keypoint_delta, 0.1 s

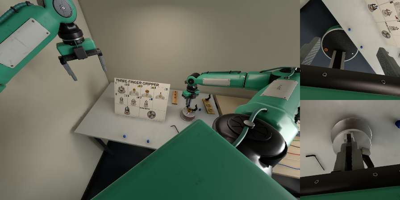R 299 594 513, 5 99 -16, 95 0 30, 7. L -258 236 379, 0 100 0, 82 0 57, 110. Base. Camera 705, 0 73 68, 100 0 0

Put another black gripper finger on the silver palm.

R500508500507501503494501499 L500500500500500500500500500 B500500500
